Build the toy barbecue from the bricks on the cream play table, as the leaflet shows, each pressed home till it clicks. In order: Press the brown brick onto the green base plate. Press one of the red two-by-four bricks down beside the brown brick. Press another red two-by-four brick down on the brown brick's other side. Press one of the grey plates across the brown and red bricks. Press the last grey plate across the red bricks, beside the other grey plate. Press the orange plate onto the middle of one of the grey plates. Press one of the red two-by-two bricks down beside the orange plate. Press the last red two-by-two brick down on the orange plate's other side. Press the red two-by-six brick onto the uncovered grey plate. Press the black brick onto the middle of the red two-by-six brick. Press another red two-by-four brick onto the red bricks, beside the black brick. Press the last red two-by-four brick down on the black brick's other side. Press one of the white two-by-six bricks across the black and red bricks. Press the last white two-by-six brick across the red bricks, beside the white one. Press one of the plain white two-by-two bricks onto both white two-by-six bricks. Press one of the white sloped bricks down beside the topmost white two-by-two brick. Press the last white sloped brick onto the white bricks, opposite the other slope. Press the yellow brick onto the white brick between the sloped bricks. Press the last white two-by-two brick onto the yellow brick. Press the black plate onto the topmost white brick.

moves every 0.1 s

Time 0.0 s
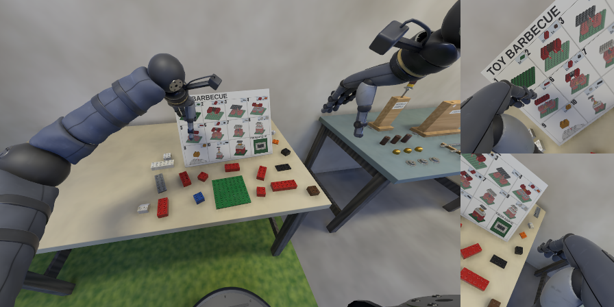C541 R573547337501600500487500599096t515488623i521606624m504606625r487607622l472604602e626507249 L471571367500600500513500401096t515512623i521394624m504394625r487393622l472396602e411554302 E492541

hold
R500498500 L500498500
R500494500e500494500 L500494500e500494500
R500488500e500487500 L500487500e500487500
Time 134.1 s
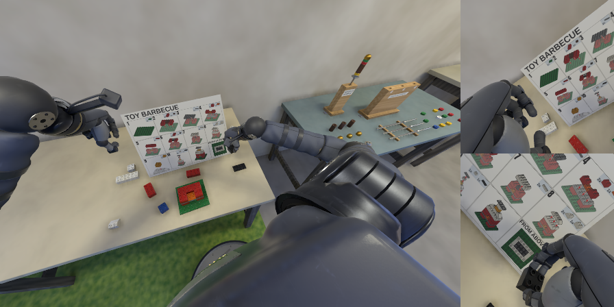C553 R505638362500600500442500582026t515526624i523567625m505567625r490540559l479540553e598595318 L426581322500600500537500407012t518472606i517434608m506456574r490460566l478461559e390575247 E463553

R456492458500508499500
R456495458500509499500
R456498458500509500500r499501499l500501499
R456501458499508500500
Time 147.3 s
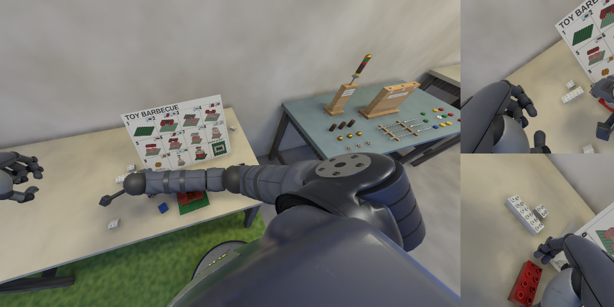C553 R415659323501600500441500581071t515504624i524591625m506589625r490540566l479539559e510614310 L393583291500600500540500408012t518472606i517434608m506456574r490460566l478461559e376573202 E463553

R500511499t500505500m500495500
R500506500t500505500i500494500m500495500
Rt500505500i500494500m500495500
Rt499500500i500494500m500495500
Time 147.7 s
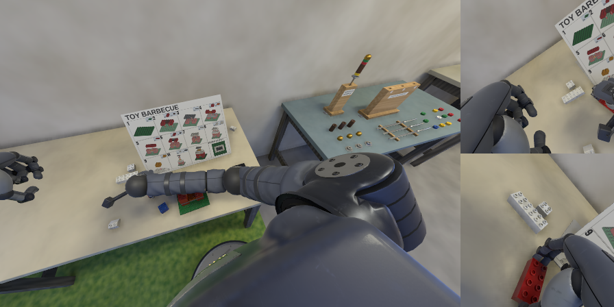C553 R414661323501600500441500581061t515508624i524584625m506584625r490540566l479539559e510614309 L393583291500600500540500408012t518472606i517434608m506456574r490460566l478461559e376573202 E463553

R500500500t500505500i500497500m500498500
Rt501519499i499493500m500494499r500501498l500501498
R500498500t502532495i499488499m500489498r500500497l501500497
R500489500t502534494i499485499m500486497r500500497l501500497
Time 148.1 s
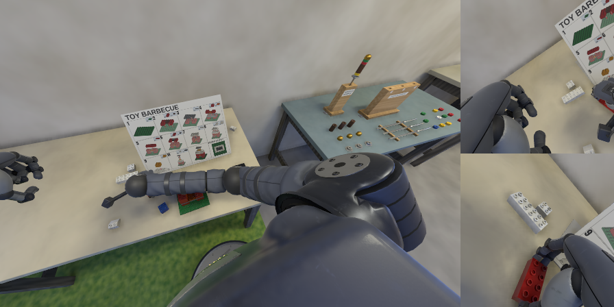C553 R415660323501600500441500581058t515510624i523583625m506584625r490540564l479539557e510614309 L393583291500600500540500408012t518472606i517434608m506456574r490460566l478461559e376573202 E463553

R502476500t502533493i499482498m500484497r500500497l501500497
R509461500500502500500r500500497e504494512
R519451499500503500500r500500497l500500498
R535456497500505500500m499483496r500500497l500500498
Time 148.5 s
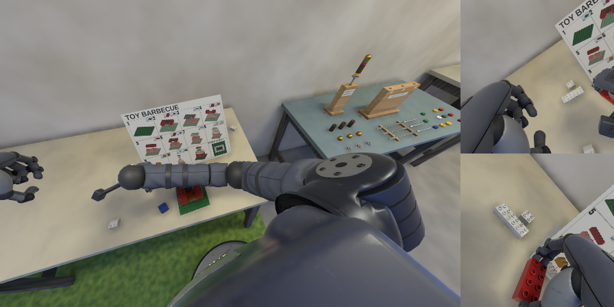C553 R420643323500600501444499583057t515511624i524583625m507584625r490540560l479539554e512613314 L393583291500600500540500408012t518472606i517434608m506456574r490460566l478461559e376573202 E463553

R549468497499507500500
R557480497499508499500r500501497l500501498
R560487497500509499500
R562495496500510499500e543510504
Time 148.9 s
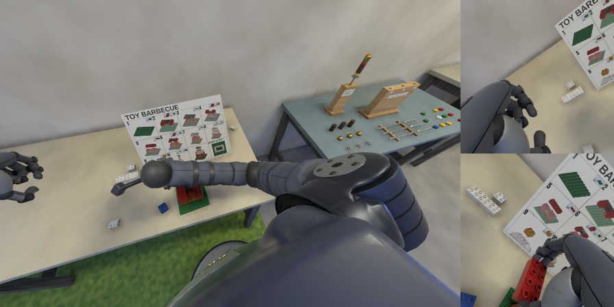C553 R445634321499600501455499589057t515511624i524583625m506583625r491541557l479540552e527617316 L393583291500600500540500408012t518472606i517434608m506456574r490460566l478461559e376573202 E463553

R561501496500509499500r499501499l500501499e546508502
R554506497500507499500e544507499
R545509498499506499500e540505497
R532512498499504499500t503533494r500502499l500501500e531502496
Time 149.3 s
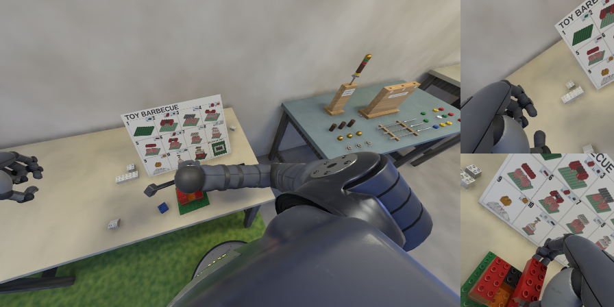C553 R467637320499600500464500593057t515511624i524583625m506583625r490542557l478541551e546620316 L393583291500600500540500408012t518472606i517434608m506456574r490460566l478461559e376573202 E463553

R520512498500502499500
R510510499500501499500
R503506500
hold
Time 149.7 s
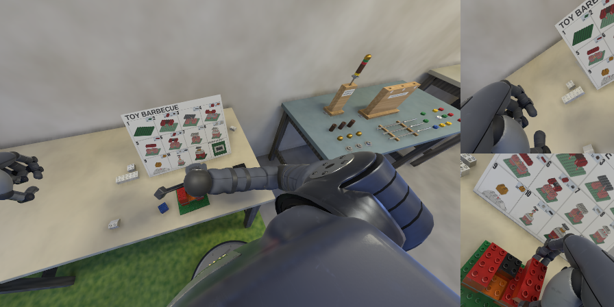C553 R471641320500600500465500594058t516510625i524583625m506583625r490543556l478542551e553620315 L393583291500600500540500408012t518472606i517434608m506456574r490460566l478461559e376573202 E463553

hold
hold
R500504499
R500508499500499501500
R500509500
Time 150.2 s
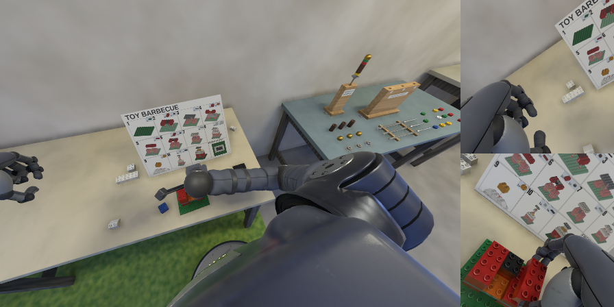C553 R471642319500600500464500593058t516510625i524583625m506583625r490543556l478542551e554621315 L393583291500600500540500408012t518472606i517434608m506456574r490460566l478461559e376573202 E463553

R500509500
R499510500
R499509499
R499507499
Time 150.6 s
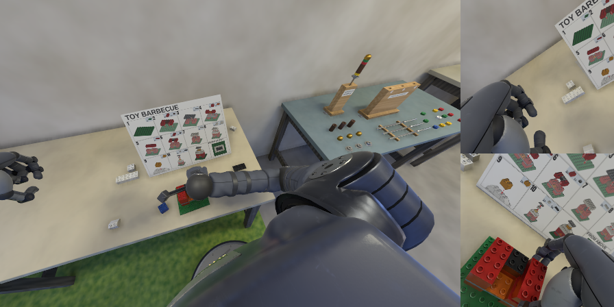C553 R470647319500600500464500593058t516510625i524583625m506583625r490543556l478542551e555621314 L393583291500600500540500408012t518472606i517434608m506456574r490460566l478461559e376573202 E463553

R499505500
R500505500
R501508500
R501510500
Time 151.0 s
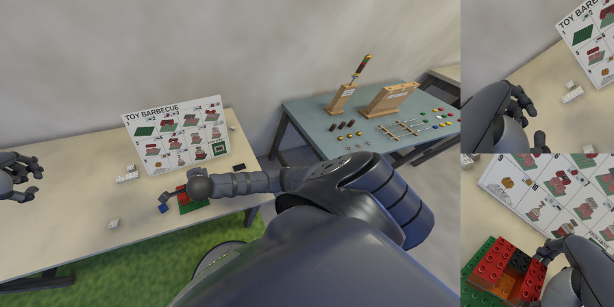C553 R470648320499600500464499593057t516510625i524583625m506583625r490543556l478542551e556621313 L393583291500600500540500408012t518472606i517434608m506456574r490460566l478461559e376573202 E463553

R501512500
R502513500
R502513500t503534493m500485498
hold
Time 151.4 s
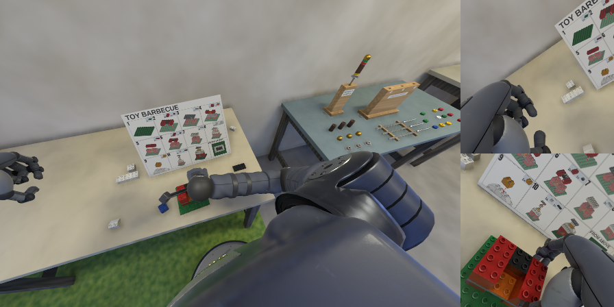C553 R470649320498600501464499593057t515510624i524583625m506583624r490543556l478542551e556622313 L393583291500600500540500408012t518472606i517434608m506456574r490460566l478461559e376573203 E463553

hold
hold
R501506500499500498500t501517498i499491499m500492499
R501501500t500501500i500500501m500499500
R501501500t500498500i500501500m500501500
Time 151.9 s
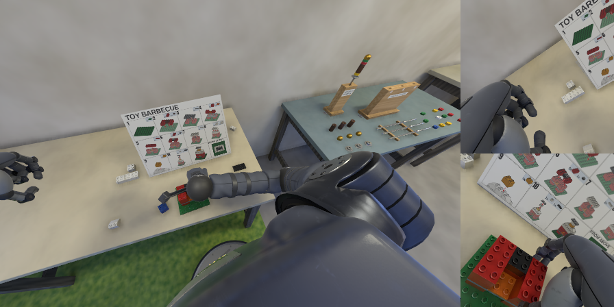C553 R470648320499600500464500593059t516509624i524583625m507583625r490543556l478542551e556622313 L393583291500600500540500408012t518472606i517434608m506456574r490460566l478461559e376573202 E463553

Rt500498500i500503500m500503500
R501500500t500497500i500504500m500504500
R500497500t500493500i500508500m500508500r500499502l500499501
R500488500t500486500i500514500m500515500r500497503l500500503e495497506
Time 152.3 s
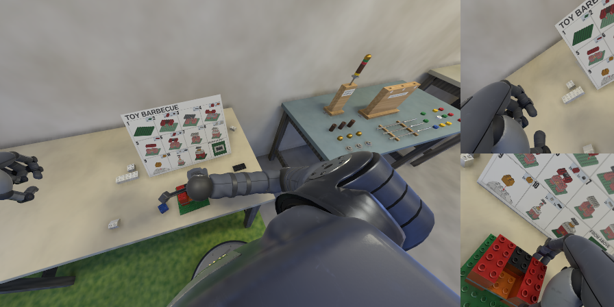C553 R470648320500600500464500593069t516505624i524589626m507588625r490543556l478542551e556622313 L393583291500600500540500408012t518472606i517434608m506456574r490460566l478461559e376573202 E463553

R502477501t500484499i500515499m500518500r500499505l500499504
R511467509500497500500t499488498r500499503
R521462518500495500500i500505499r500500502l501498505
R533469528500492500500i500503499r500500502l501498503
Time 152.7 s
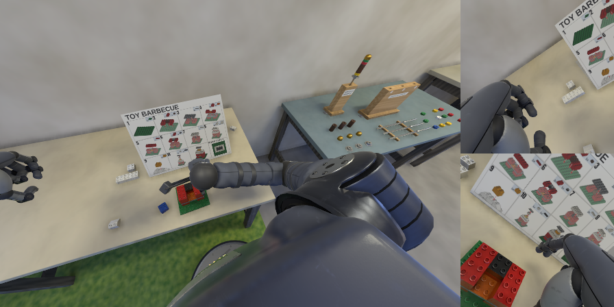C553 R475635324500600500461500592096t515489623i524604625m507606625r490541561l478540556e558617319 L393583291500600500540500408012t518472606i517434608m506456574r490460566l478461559e376573202 E463553

R541481534500489500500t500499500r500500502l501499503e559466519
R545491537500487499500r500500502e571455514
R545496538500485500500r500500502e575444507
R545499537500484500500r500500502l500500501
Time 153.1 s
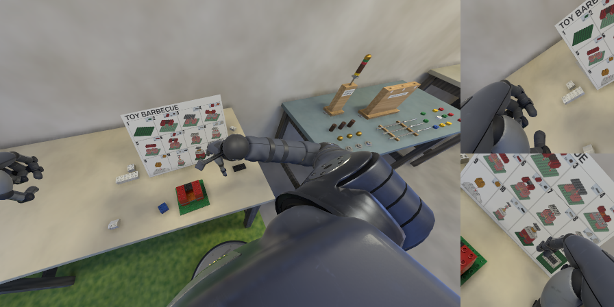C553 R494630339500600500444500583096t515487623i524606624m507606625r490541564l479539559e587599324 L393583291500600500540500408012t518472606i517434608m506456574r490460566l478461559e376573202 E463553

R545501537500483500500r500500502
R545502537500483501500
R545504537500483501500
R543506536499484500500
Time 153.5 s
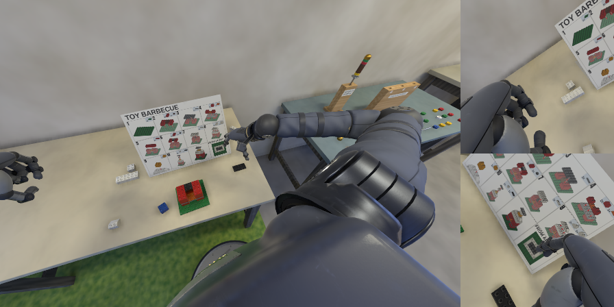C553 R514631355501600500424500565096t515488623i524606624m507606625r490541565l479539560e609563323 L393583291500600500540500408012t518472606i517434608m506456574r490460566l478461559e376573202 E463553

R540507534499485500500
R536507531500487501500
R531506527501489501500
R529506525501490500500
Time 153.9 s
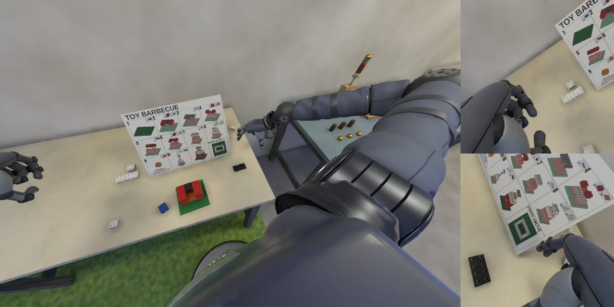C553 R530633368500600500412500548096t515488623i524606624m507606625r490541565l479539560e610545323 L393583291500600500540500408012t518472606i517434608m506456574r490460566l478461559e376573202 E463553

R530508525500491500500
R532510527500490500500
R533511527500490500500
R531512525500491500500
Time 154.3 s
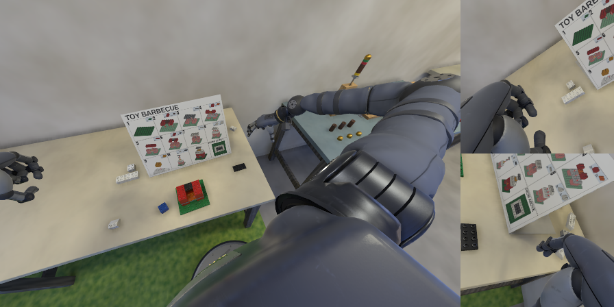C553 R544637380500600500406500535096t515488623i524606624m507606625r490541565l479539560e610549322 L393583291500600500540500408012t518472606i517434608m506456574r490460566l478461559e376573202 E463553

R528513523500492500500
R521513517500495500500
R513510511501497500500
R507507506
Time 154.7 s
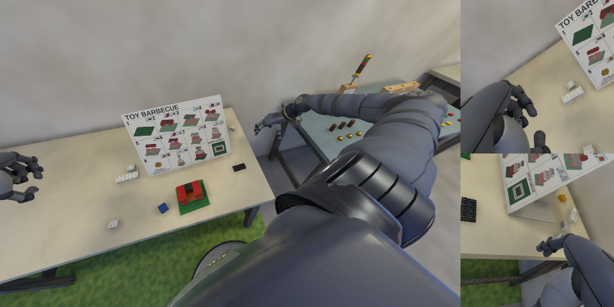C553 R553643388500600500404500527096t515488623i524606624m507606625r490541565l479539560e609558323 L393583291500600500540500408012t518472606i517434608m506456574r490460566l478461559e376573202 E463553

R503504502
hold
hold
hold
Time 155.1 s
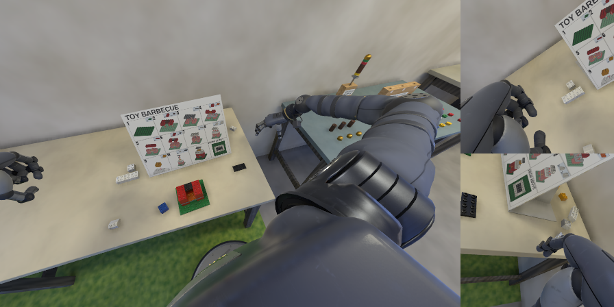C553 R554644389500600500404500527096t515488623i524606624m507606625r490541565l479539560e609559323 L393583291500600500540500408012t518472606i517434608m506456574r490460566l478461559e376573202 E463553

B504500500
B516500500
R499501501 B532500500
L497503504499500499500 B544500501
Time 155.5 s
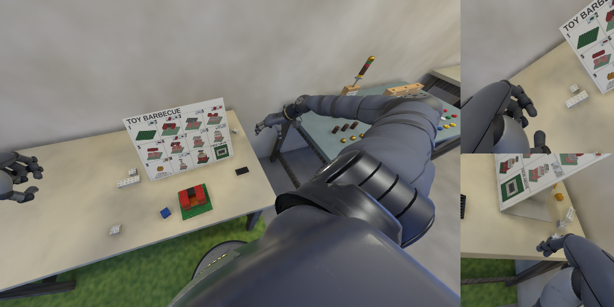C552 R553643389500600501404499527096t515488623i524606624m507606625r490541565l479539560e610559322 L393583291500600500540501408012t518472606i517434608m506456574r490460566l478461559e377573201 E463553

B549500501
L498501502 B546500501
B536500501
B521500501
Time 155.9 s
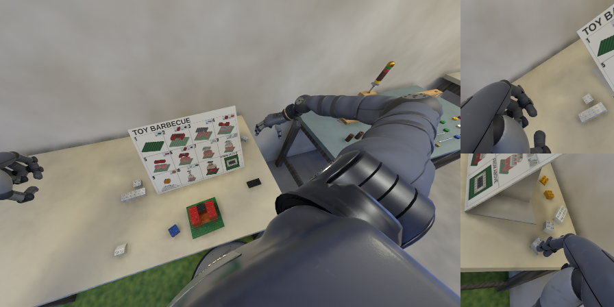C553 R554644388500600500404500527096t515488623i524606624m507606625r490541565l479539560e611559321 L393584290501600499540499408012t518472606i517434608m506456574r490460566l478461559e378573200 E463553

hold
hold
B501500499
B503500499
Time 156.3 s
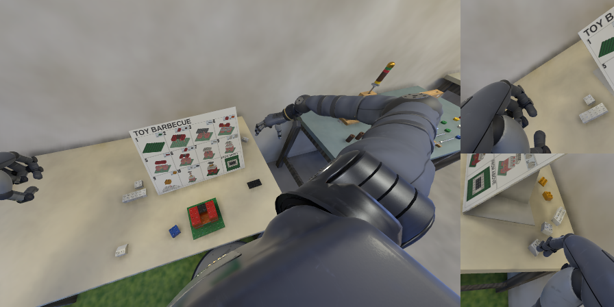C553 R554644389500600501404500527096t515488623i524606624m507606625r490541565l479539560e609559324 L393583291500600500540500408012t518472606i517434608m506456574r490460566l478461559e376573203 E463553

B504500499
B504500500
B505500500
B506500500
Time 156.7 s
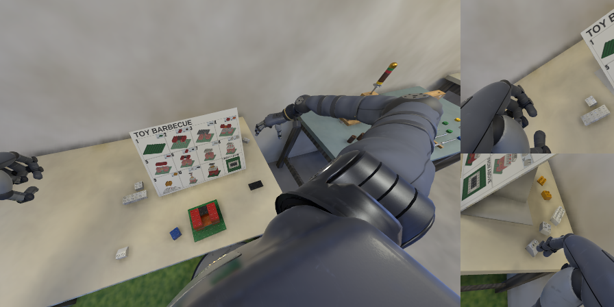C553 R554644389500600500404500527096t515488623i524606624m507606625r490541565l479539560e609559323 L393583291501600500540499408012t518472606i517434608m506456574r490460566l478461559e376573202 E463553

B507500500
B507500500
B508500500
B509500500
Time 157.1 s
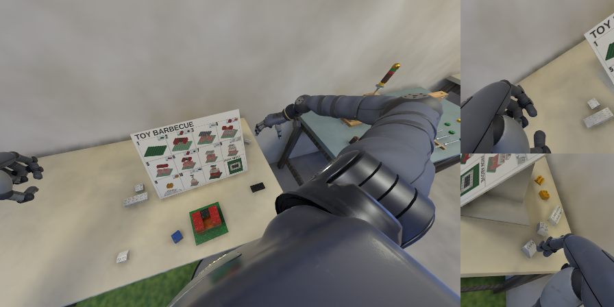C553 R554644389500600500404500527096t515488623i524606624m507606625r490541565l479539560e610559323 L393583290501600500540499408012t518472606i517434608m506456574r490460566l478461559e376573202 E463553

B509500500
B510500500
B510500500
B510500500
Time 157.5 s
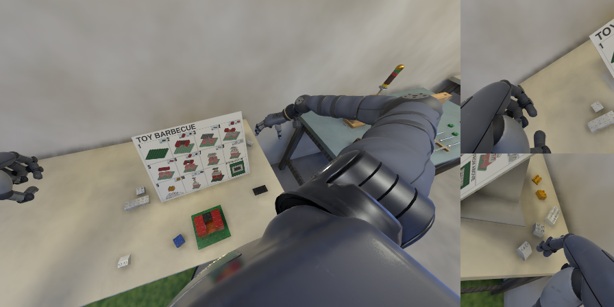C553 R554644389500600500404500527096t515488623i524606624m507606625r490541565l479539560e610559323 L393583290501600500540499408012t518472606i517434608m506456574r490460566l478461559e377573202 E463553

B511500500
B511500500
B510500500
B510500500
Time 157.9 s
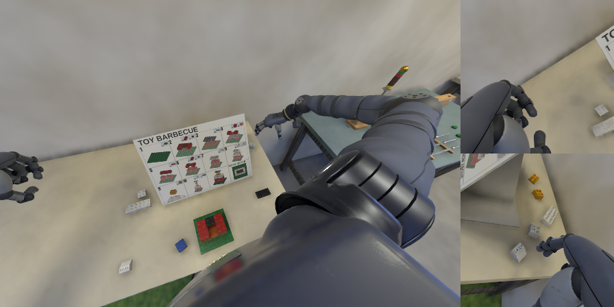C553 R554644389500600500404500527096t515488623i524606624m507606625r490541565l479539560e610559323 L393583290501600500540499408012t518472606i517434608m506456574r490460566l478461559e377573201 E463553

B511500500
B511500500
B510500500
B509500500
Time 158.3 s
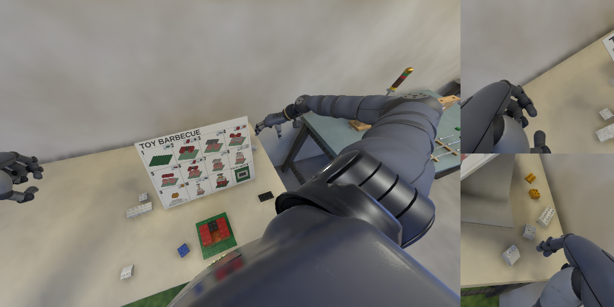C553 R554644389500600500404500527096t515488623i524606624m507606625r490541565l479539560e610559323 L393583290501600499540499408012t518472606i517434608m506456574r490460566l478461559e377573201 E463553

B509500500
B509500500
B508500500
B507500500
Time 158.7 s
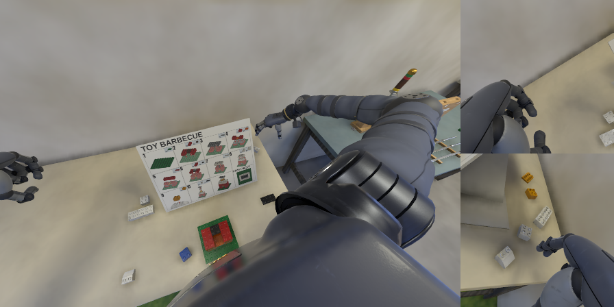C553 R554644389500600500404500527096t515488623i524606624m507606625r490541565l479539560e610559323 L393583290501600500540499408012t518472606i517434608m506456574r490460566l478461559e376573202 E463553

B507500500
B506500500
B505500500
B504500500
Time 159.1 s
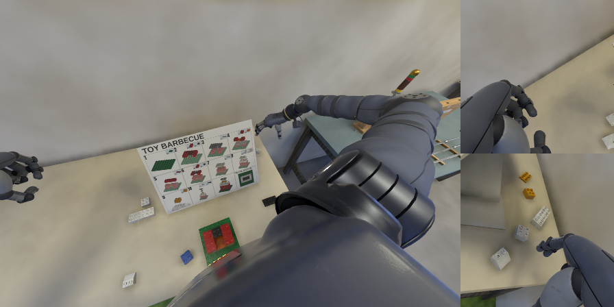C553 R554644389500600500404500527096t515488623i524606624m507606625r490541565l479539560e610559323 L393583290501600500540499408012t518472606i517434608m506456574r490460566l478461559e376573202 E463553

B504500500
hold
hold
B501500500
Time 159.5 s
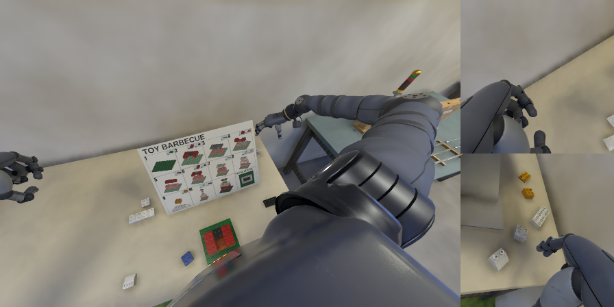C553 R554644389500600500404500527096t515488623i524606624m507606625r490541565l479539560e609559323 L393583290501600500540499408012t518472606i517434608m506456574r490460566l478461559e376573202 E463553

hold
hold
hold
hold
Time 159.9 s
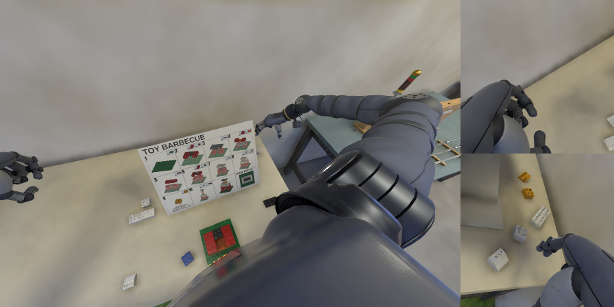C553 R554644389500600500404500527096t515488623i524606624m507606625r490541565l479539560e609559323 L393583290501600500540499408012t518472606i517434608m506456574r490460566l478461559e376573202 E463553

hold
hold
hold
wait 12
R493503510
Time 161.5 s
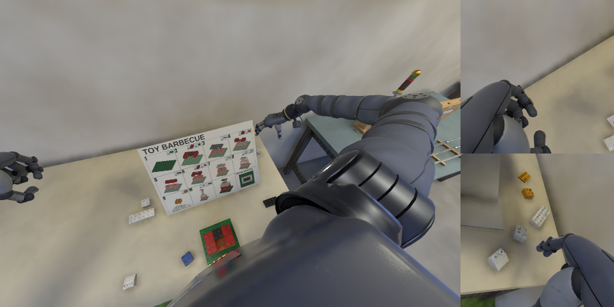C553 R554644389500600500404500527096t515488623i524606624m507606625r490541565l479539560e609559323 L393583291501600500540499408012t518472606i517434608m506456574r490460566l478461559e376573202 E463553

R483506521500499500500
R470510531
R458513537500499500500
R447513533500500500500
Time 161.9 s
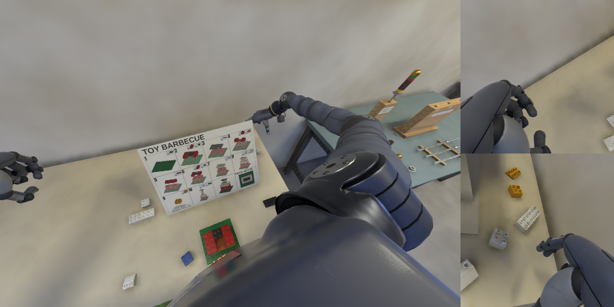C553 R539649403499600499403500525096t515488623i524606624m507606625r490541565l479539560e597579329 L393583290500600500540499408012t518472606i517434608m506456574r490460566l478461559e376573202 E463553

R442511524500502499500
R439509513501504499500
R439508504501505500500e466510512
R445507495501505500500
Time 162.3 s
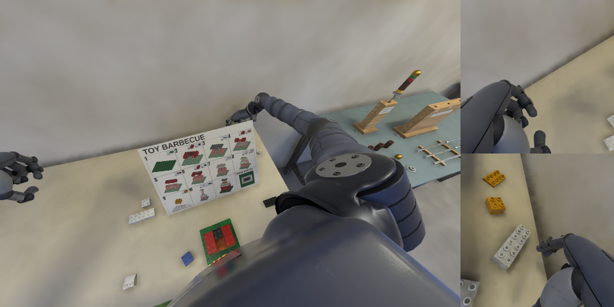C553 R513653408500600499405500531096t515488623i524606624m507606625r490541565l479539560e578588337 L393583291500600500540499408012t518472606i517434608m506456574r490460566l478461559e376573202 E463553

R453505489501505500500
R465503487501504501500
R477501488501503501500
R488500492500502500500
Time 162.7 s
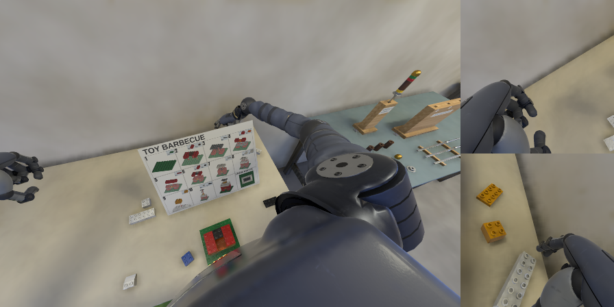C553 R499655403500600500407500536096t515488623i524606624m507606625r490541565l479539560e573590338 L393583291501600500540499408012t518472606i517434608m506456574r490460566l478461559e376573202 E463553

R494500496500501500500
hold
hold
hold
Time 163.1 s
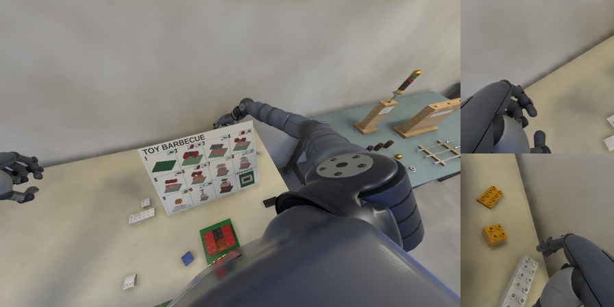C553 R498655402500600500407500537096t515488623i524606624m507606625r490541565l479539560e573591338 L393583290501600500540499408012t518472606i517434608m506456574r490460566l478461559e376573202 E463553

R500504497500501500500
R499509494
R499510496
R500508499
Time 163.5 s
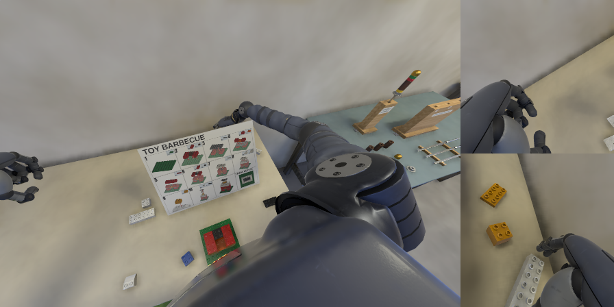C553 R498658401500600500407500538096t515488623i524606624m507606625r490541565l479539560e573592337 L393583290501600500540499408012t518472606i517434608m506456574r490460566l478461559e376573202 E463553

R500508500
R500508500
R500506500
hold
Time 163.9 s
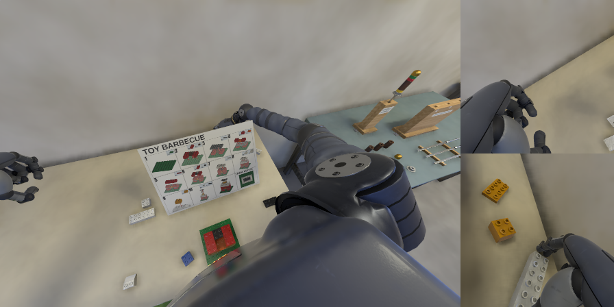C553 R498661401500600500407500538096t515488623i524606624m507606625r490541565l479539560e572593337 L393583290501600500540499408012t518472606i517434608m506456574r490460566l478461559e376573202 E463553

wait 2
R500500500t500505501i500490501m500494500
R500502500
Rt500505501i500492501m500494500
Rt500502501i500499501m500494501
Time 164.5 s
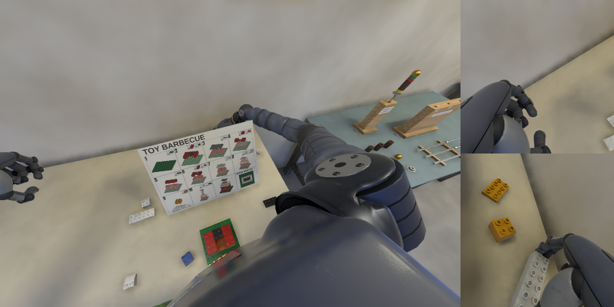C553 R498661401500600500407500538094t515490623i524599625m507600625r490541565l479539560e571593337 L393583290501600500540499408012t518472606i517434608m506456574r490460566l478461559e376573202 E463553

Rm500494501
Rt500508502i500495501m500497500
R501499500t501522503i499488501m500493500r500500498l500500498
R503489502500499500500t501535502i499483501m500486499r500500497l501500497
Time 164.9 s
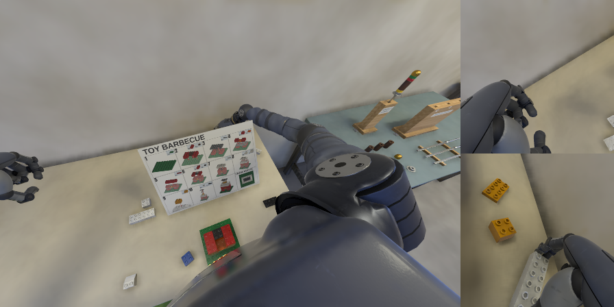C553 R498661401500600500407500538092t515491624i524598625m507599625r490541565l478539559e571593337 L393583291501600500540499408012t518472606i517434608m506456574r490460566l478461559e376573202 E463553

R509478506500498500500t501538501i499481501m499483499
R527475513500495500500i499480501r500500497l501501497
R545479517500491500500t501536501r500500497
R550485515500491500500l500500498
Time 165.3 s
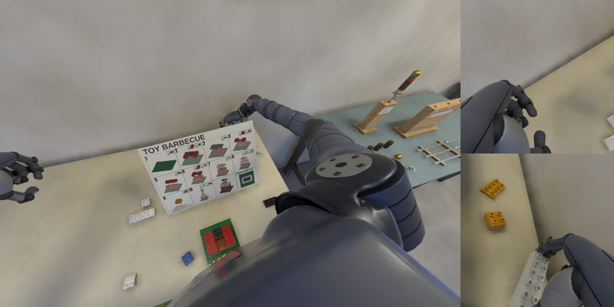C553 R509652406500600500405500530090t515493624i524598625m506598625r490541561l479540555e577589338 L393583291501600500540499408012t518472606i517434608m506456574r490460566l478461559e376573202 E463553

R546492509500492500500r500500497l500500498
R535496505500493500500
R524498502500495500500r500501497l500501498e507493500
R514499501
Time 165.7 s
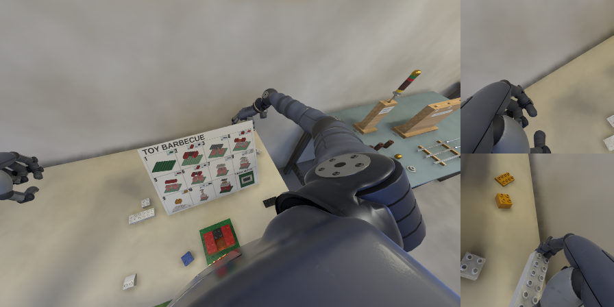C553 R525649408500600500402500520090t515493624i524598625m506598625r490541558l479540553e581585337 L393583290501600500540499408012t518472606i517434608m506456574r490460566l478461559e376573202 E463553

R507499501499499500500
R503500500r499501499l500501499
hold
hold
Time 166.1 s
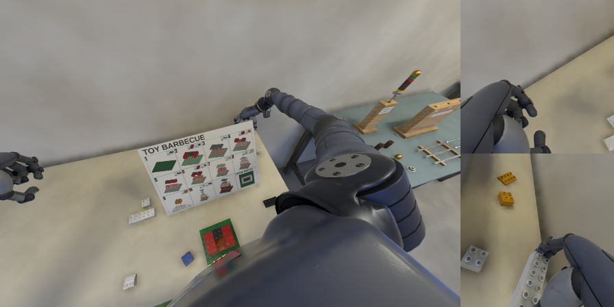C553 R527649408500600499402500519090t515493624i524598625m506598625r490542556l478541552e582585337 L393584290501600500540499408012t518472606i517434608m506456574r490460566l478461559e376573202 E463553

B496500497
B485500489
B469501478
R504497497501500500500 L504497497 B456501468
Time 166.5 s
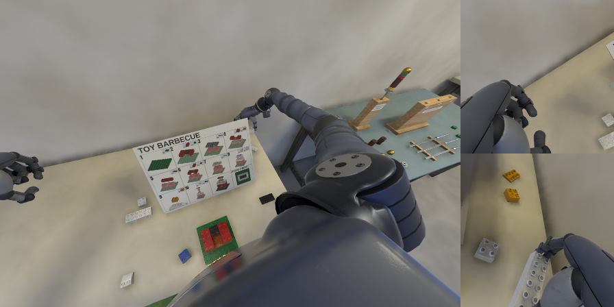C553 R528650408501600499402501519090t515493624i524598625m506598625r490542556l478541552e583585335 L393584290501600499540499408012t518472606i517434608m506456574r490460566l478461559e378573200 E463553

B449502463
B448502462
R500500500 B452502466
B462501474
